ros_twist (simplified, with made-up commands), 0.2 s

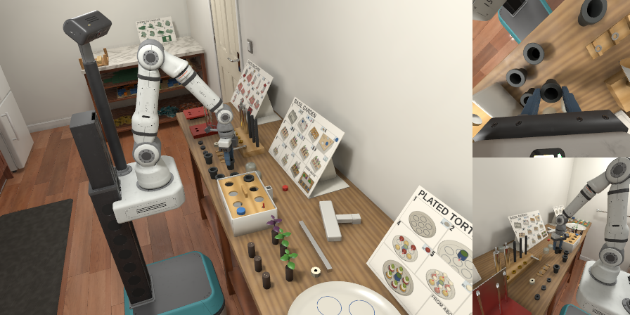R 399 -50 84, 0 0 -100, 55 84 0, 42. Base. Camera 87 -1404 920, 21 83 -51, 95 -30 -10

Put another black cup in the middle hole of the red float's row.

twist: {linear: {x: 0.017, y: -0.168, z: 0.141}, angular: {x: 0.00, y: 0.00, z: 0.00}}
gripper: {position: 0.032}
cmd_vel: {linear: {x: 0.000, y: 0.000}, angular: {z: 0.00}}
